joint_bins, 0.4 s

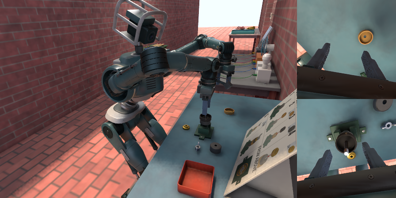R joints 121 20 -111 101 -63 76 -114, 415 -43 131, 0 0 -100, 10 -99 0, 67. L joints 123 56 -112 110 -71 89 -77, 420 252 152, 0 -1 -100, 79 -61 1, 70. Torso joints 262. Base. Camera 619 -831 544, -50 76 -41, 85 53 -5

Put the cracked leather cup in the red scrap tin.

119 125 116 133 117 112 133 155 128 128 128 128 128 129 128 162 127 128 128 128
